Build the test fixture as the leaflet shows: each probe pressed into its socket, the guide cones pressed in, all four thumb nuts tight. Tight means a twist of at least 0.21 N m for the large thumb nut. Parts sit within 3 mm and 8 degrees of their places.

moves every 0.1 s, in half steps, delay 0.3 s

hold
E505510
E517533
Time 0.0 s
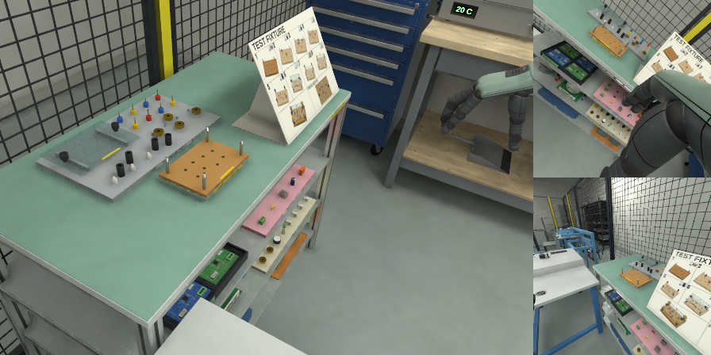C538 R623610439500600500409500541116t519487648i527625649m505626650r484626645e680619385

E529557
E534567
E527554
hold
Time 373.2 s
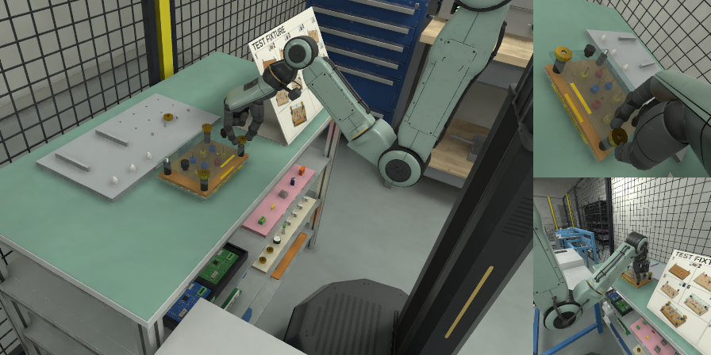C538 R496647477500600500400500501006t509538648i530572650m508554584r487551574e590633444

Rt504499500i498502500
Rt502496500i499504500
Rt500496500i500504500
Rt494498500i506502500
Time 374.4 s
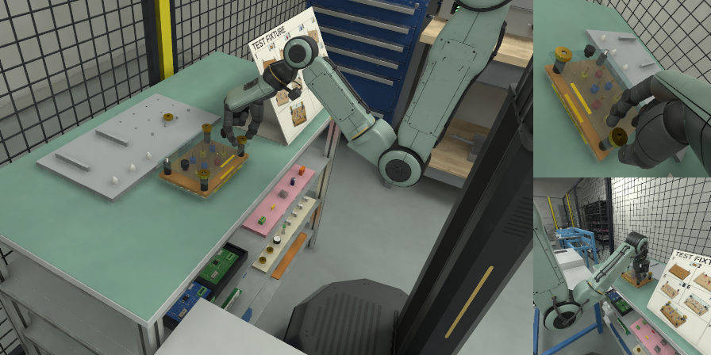C538 R496647477500600500400500501004t502540648i539571649m508554584r487551574e590633444

Rt509505499i495495498
Rt510504499i494496498
Rt512504498i493496497
Rt513505498i493495497
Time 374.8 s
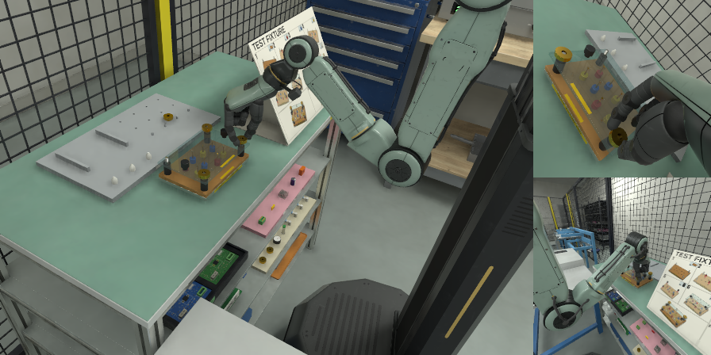C538 R496647477500600500400500501001t504542648i535569650m508554584r487551574e590633444

Rt513506498i493494497
Rt512508498i494493498
Rt510510498
Rt505501500i498500500
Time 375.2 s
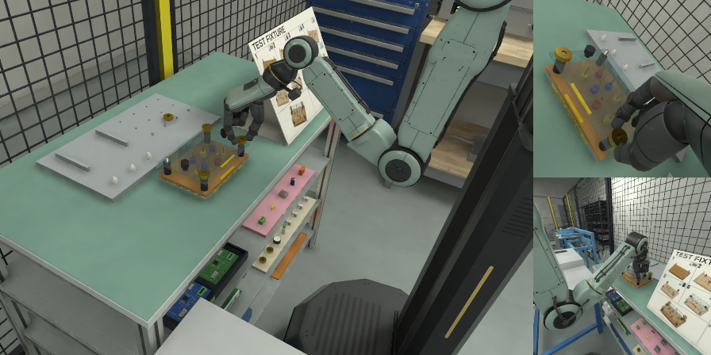C538 R496647477500600500400500500008t510537648i528574650m508554584r487551574e590633444

Rt502498499i499503499
Rt501496499i499504499
Rt496497499i502502499
Rt489500500i510499500
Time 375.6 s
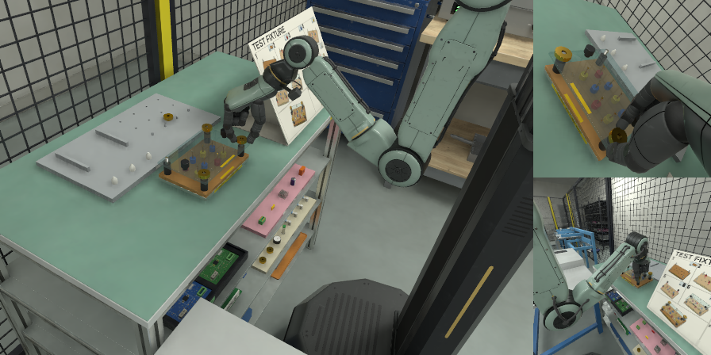C538 R496647477500600500400500501012t521534649i521577650m508554584r487551574e590633444

Rt483506500i515495500
Rt484509500i515492500
Rt492510500i508492500
Rt501509500i500491499
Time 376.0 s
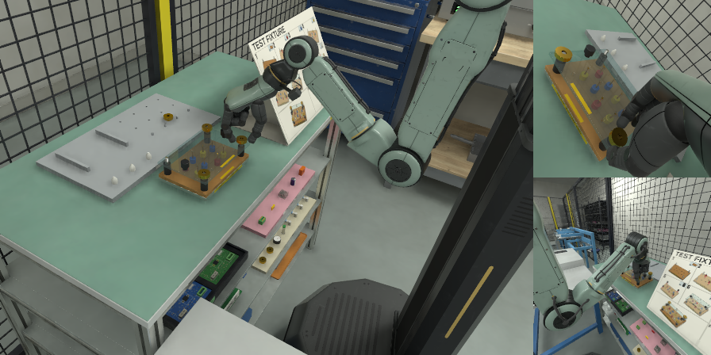C538 R496647477500600500400500501017t516531648i525580649m508554584r487551574e590633444

Rt507510499i495490498
Rt508509499i494491498
Rt508505500i495495499
Rt509504500i495496499
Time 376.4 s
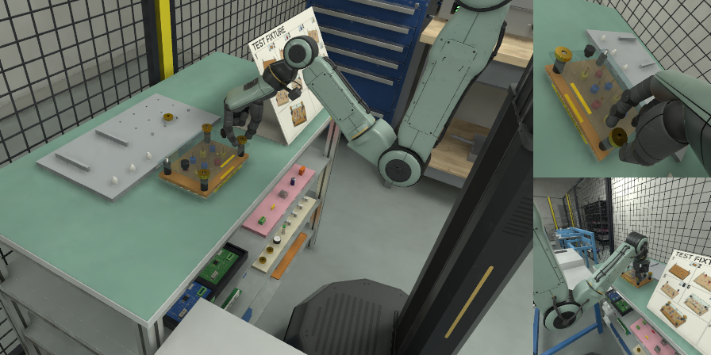C538 R496647477500600500400500501002t502541648i538570649m508554584r487551574e590633444

Rt510504499i495496498
Rt511505498i494496497
R500502500t512505498i493496497
Rt512506498i493495498
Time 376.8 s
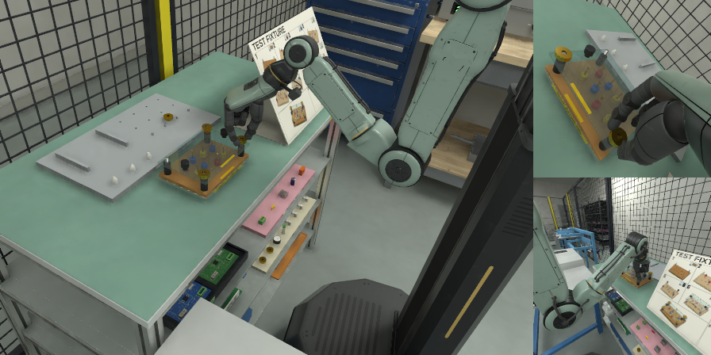C538 R496647477500600500400500501002t505541649i534569650m508554584r487551574e590633444

Rt512508498i494494498
Rt510509498i495493498
Rt508509498i498492498
Rt504498500i499503500
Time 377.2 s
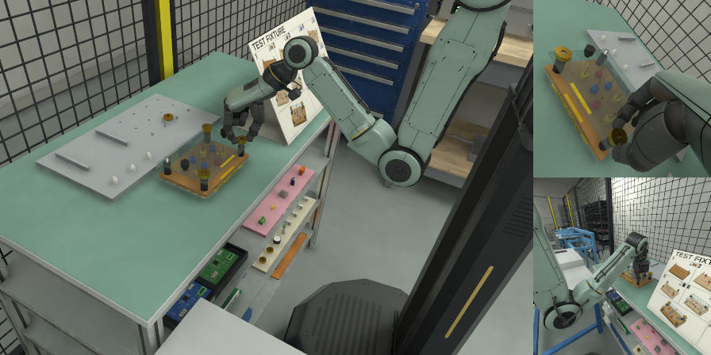C538 R496647477500600500400500501009t513536648i526574650m508554584r487551574e590633444

Rt502495499i499505499
Rt499496499i500504499
Rt492498500i507502500
Rt485504500i514497500
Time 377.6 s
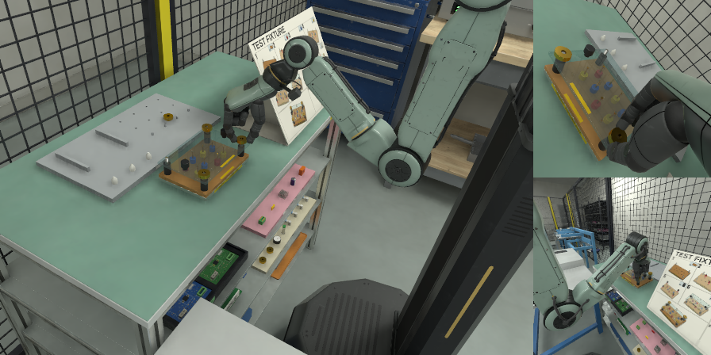C538 R496647477499600500400499501011t520535649i521576650m508554584r487551574e590633444

Rt483508500i516492500
Rt488510500i510491500
Rt497509500i502491500
Rt505509499i497491498
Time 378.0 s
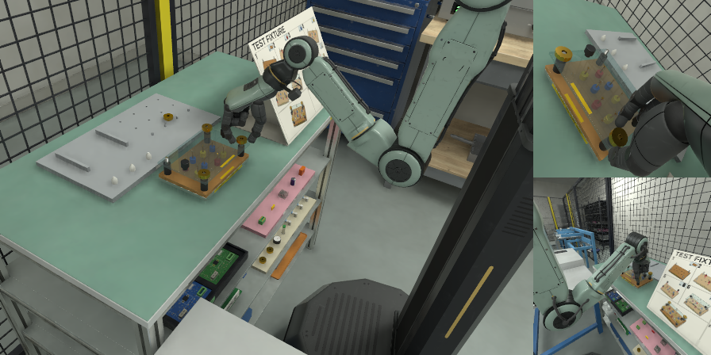C538 R496647477500600500400500501016t513532648i528579650m508554584r487551574e590633444

Rt508509499i494491498
Rt509505500i496494499
Ri496495499
Rt509504499i495496497
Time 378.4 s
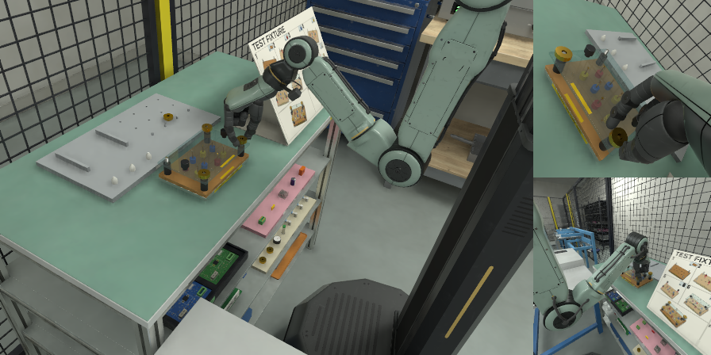C538 R496647477500600500400500501000t503542648i537568649m508554584r487551574e590633444

Rt511504498i494497497
Rt512504498i493496497
Rt513505498i493495498
Rt513507498i493494498
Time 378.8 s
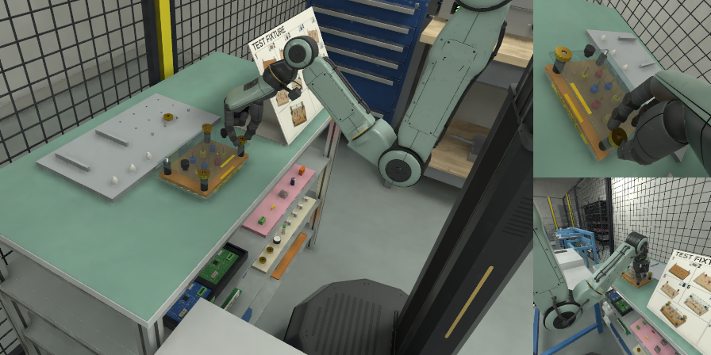C538 R496647477500600500400500501002t505541648i534569650m508554584r487551574e590633444

Rt512508498i494493498
hold
Rt504500500i498501500
Rt502497500i499504500
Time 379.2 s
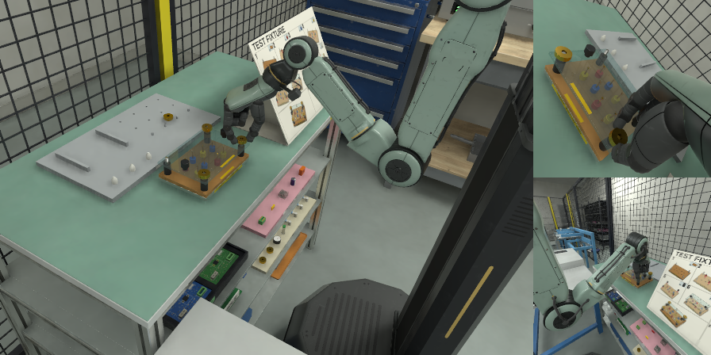C538 R496647477500600500400500500009t513536648i527574650m508554584r487551574e590633444

Rt501496499
Rt495497499i504502499
Rt487501500i511499500
Rt483507500i516494499
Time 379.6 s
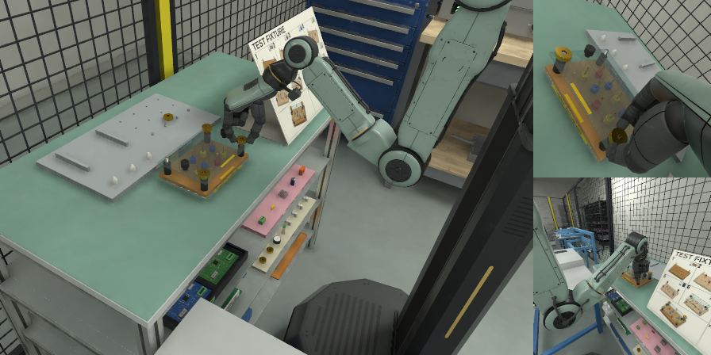C538 R496647477500600500400500500014t521534649i521578650m508554584r487551574e590633444

Rt485509500i514492500
Rt494509500i506491500
Rt502509500i498491499
Rt507510500i494490498
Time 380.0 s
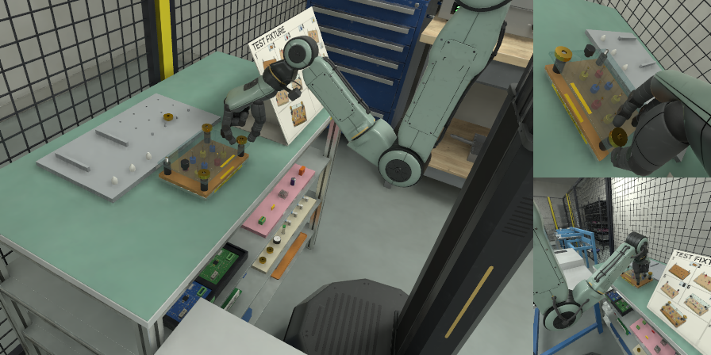C538 R496647477500600500400500501014t509533648i532578650m508554584r487551574e590633444

Rt509507500
Rt509506499i496495498
Rt509505499i495495498
Rt510504499i494496498
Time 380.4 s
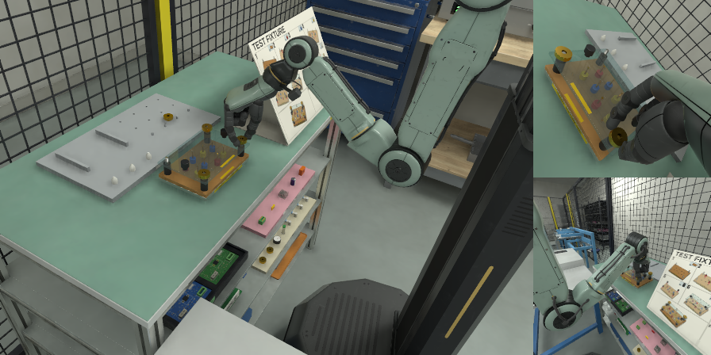C538 R496647477500600500400500501000t503542649i536568650m508554584r487551574e590633444

Rt511505498i493496497
Rt513506498i493495497
Rt513507498i493494497
Rt512508498i494493498
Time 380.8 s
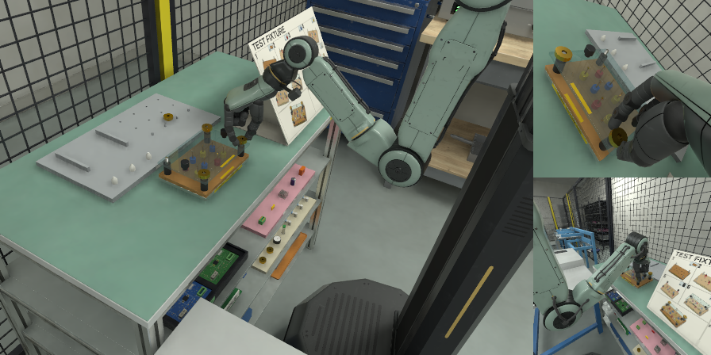C538 R496647477500600500400500501004t506539649i533571650m508554584r487551574e590633444

Rt510509497
Rt505500499i497500500
Rt503498499i498503499
Rt502496500i499504500
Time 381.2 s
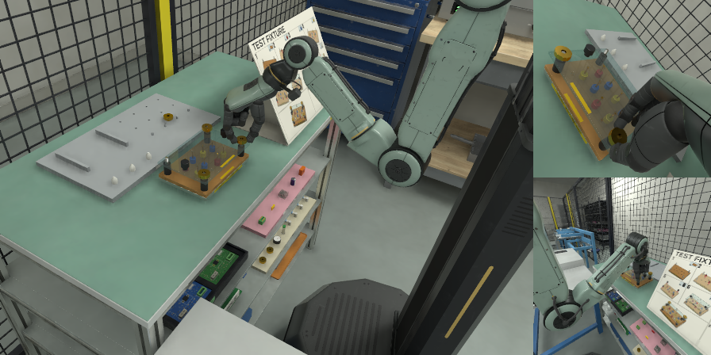C538 R496647477500600500400500501011t516535649i524575650m508554584r487551574e590633444

Rt498497500i501503500
Rt490500500i508501500
Rt484505500i515496500
Rt484509500i516492500
